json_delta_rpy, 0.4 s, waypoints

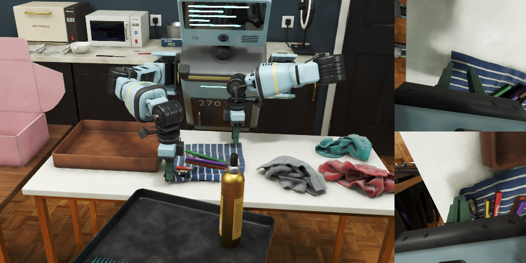R 643 -141 832, 1 1 -100, -100 0 -1, 2. L 362 61 834, 0 1 -100, 99 13 0, 32. Base. Camera 1674 38 1477, -90 -8 -43, -9 100 1

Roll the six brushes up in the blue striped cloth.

{"right": {"grip": 0.03}, "left": {"position": {"x": -2.1, "y": -1.1, "z": -17.8}, "rotation": {"roll": -0.1, "pitch": 0.0, "yaw": -0.1}}}
